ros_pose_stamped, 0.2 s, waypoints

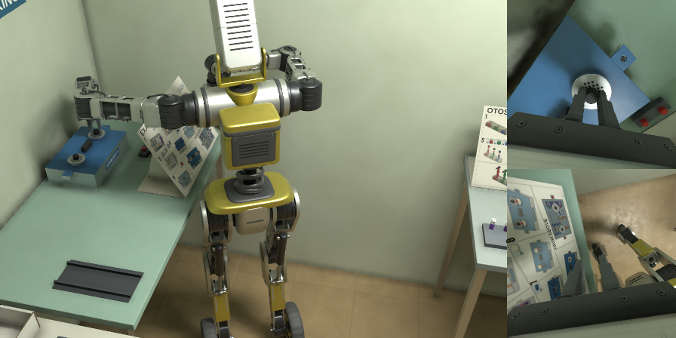R 300 40 1021, 0 0 -100, -40 -92 0, 26. L 480 507 914, 1 0 -100, 7 -100 0, 20. Base. Camera -1438 293 2105, 78 -17 -61, -23 -97 -1
right_pose: {position: {x: 0.3005, y: 0.0398, z: 1.0213}, orientation: {x: -0.979, y: 0.205, z: 0.001, w: 0.000}}
right_gripper: {position: 0.0258}
left_pose: {position: {x: 0.4804, y: 0.5072, z: 0.9139}, orientation: {x: 0.999, y: 0.034, z: 0.007, w: 0.002}}
left_gripper: {position: 0.0202}
base: {forward: 0.0000, left: 0.0000, turn_left: 0.000}

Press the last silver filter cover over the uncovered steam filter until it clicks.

left_pose: {position: {x: 0.4804, y: 0.5072, z: 0.9079}, orientation: {x: 0.999, y: 0.034, z: 0.006, w: 0.002}}
left_gripper: {position: 0.0004}
base: {forward: -0.0001, left: 0.0000, turn_left: 0.000}
